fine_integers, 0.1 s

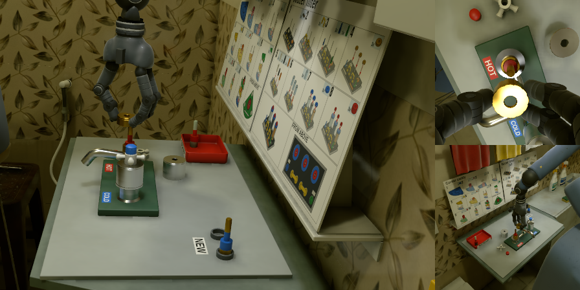R 496 42 163, -1 0 -100, 99 -14 -1, 30, tips 0 -26 176, 15 27 177, -15 26 177. Camera 816 -1072 510, -9 94 -33, 99 13 10
49586,4155,16257,-23630,-20620,166,3023,0,-2596,17557,1517,2723,17724,-1517,2631,17743

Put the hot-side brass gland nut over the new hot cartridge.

49622,4752,16264,-23672,-20580,172,1555,0,-405,16749,1517,943,17136,-1517,770,17146
